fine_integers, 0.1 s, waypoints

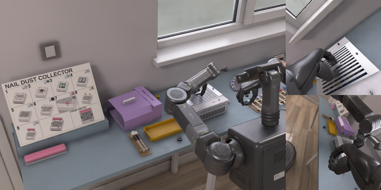R 399 -189 153, 0 0 -100, 50 87 0, 17, tips 15 30 124, 24 62 125, 6 64 125, -10 43 56, -22 41 51. L 643 -80 103, 2 -3 -100, -100 -1 -2, 27, tips 15 -25 124, 23 -67 125, 5 -66 125, -9 -39 62, -21 -39 56. Base. Camera -550 809 1099, 75 -34 -57, -43 -90 -2
39949,-18946,15263,8137,30308,-9,1743,1522,3032,12450,2389,6169,12537,616,6382,12484,-1031,4271,5571,-2189,4137,5072,64339,-8027,10282,22272,-22019,633,2663,1470,-2491,12403,2325,-6665,12550,516,-6644,12539,-919,-3941,6195,-2082,-3853,5648,0,0,0

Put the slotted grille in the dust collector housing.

40975,-18925,15243,7968,30379,-36,291,1853,5144,11744,2160,4943,12151,536,5331,12027,-1044,4296,5529,-2150,4134,5080,64230,-8033,11296,22350,-21947,630,4071,1573,-1392,12394,2368,-7357,12517,660,-7331,12538,-1019,-3943,6389,-2065,-3856,5752,2,11,-1
